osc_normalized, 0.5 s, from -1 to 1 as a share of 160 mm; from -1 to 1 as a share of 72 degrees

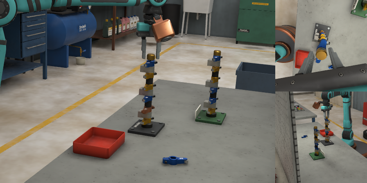R 408 533 294, 0 0 -100, 72 69 0, 41. Camera 1331 -882 615, -55 79 -26, 81 58 5

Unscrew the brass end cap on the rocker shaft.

[0.001, -0.003, -0.002, 0.001, 0.003, -0.694, 0.25]
